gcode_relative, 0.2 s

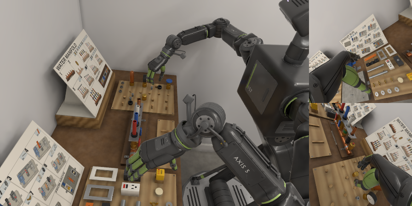R 439 -365 946, 0 0 -100, 85 52 0, 38, tips 15 21 124, 24 73 125, 7 74 126, -10 40 66, -21 39 59. L 519 298 1113, 0 0 -100, -100 0 0, 96, tips 15 12 123, 21 -106 124, 4 -106 125, -13 -107 122, -28 -104 102. Base. Camera 584 650 1635, -11 -76 -64, -99 8 8

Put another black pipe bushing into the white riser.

T1 G91 G1 X-15.5 Y-42.9 Z-15.6 A0.1 B-0.1 C5.3 S37.8
